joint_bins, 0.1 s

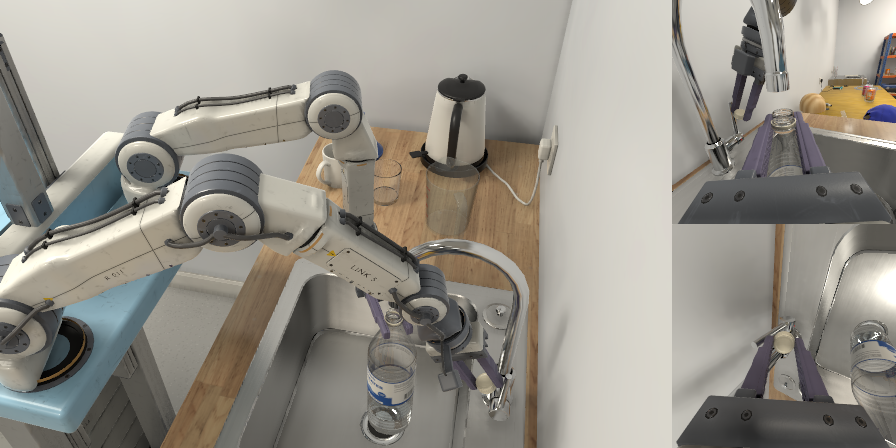R joints -17 56 77 4 19 -79, 894 8 1045, 44 16 -89, -90 0 -44, 30. L joints 15 70 109 103 90 1, 743 61 1069, 47 -88 0, -88 -47 0, 28. Torso joints 880. Camera 833 -587 1863, -21 73 -65, 97 25 -3

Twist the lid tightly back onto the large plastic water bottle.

128 119 141 133 125 118 65 128 128 134 128 129 123 0 128
